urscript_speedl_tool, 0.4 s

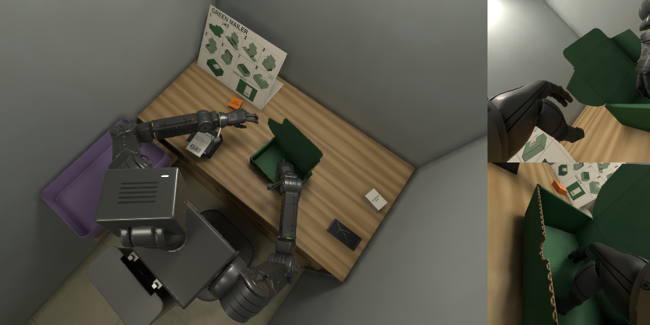R 173 1190 344, 1 100 2, 0 -2 100, 81, tips 12 -5 103, 20 88 104, 3 89 105, -8 34 56, -18 33 50. L 34 1053 522, 62 77 14, -76 64 -15, 50, tips 12 -8 105, 20 -70 106, 5 -71 105, -8 -33 56, -18 -33 50. Base. Camera 1223, 1 95 32, 100 -1 0

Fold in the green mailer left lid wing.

speedl(in_tool([-0.001, 0.000, 0.000, 0.00, 0.00, 0.00]), a=5) # right
rq_move(1) # right
set_thumb([0.003, -0.001, 0.000]) # right
set_index([0.000, 0.000, 0.000]) # right
set_middle([0.006, -0.002, -0.001]) # right
set_ring([0.000, 0.000, 0.000]) # right
set_little([0.000, 0.000, 0.000]) # right
speedl(in_tool([0.166, -0.057, 0.051, 0.09, -0.13, -0.13]), a=5) # left
rq_move(97) # left
set_thumb([0.000, 0.000, 0.000]) # left
set_index([0.000, 0.000, 0.000]) # left
set_middle([0.000, 0.000, 0.000]) # left
set_ring([0.000, 0.000, 0.000]) # left
set_little([0.000, 0.000, 0.000]) # left
set_base([0.000, 0.000, 0.000])
